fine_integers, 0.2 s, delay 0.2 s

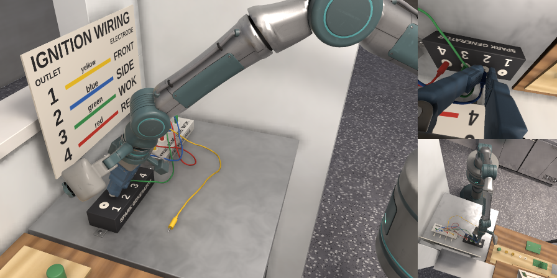R 734 362 932, 43 8 -90, -10 99 4, 10. Camera 221 803 1499, 42 -72 -55, -86 -52 1
73359,36172,93194,-1213,26842,851,975

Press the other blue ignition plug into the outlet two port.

73227,36047,91906,-1330,27977,774,16
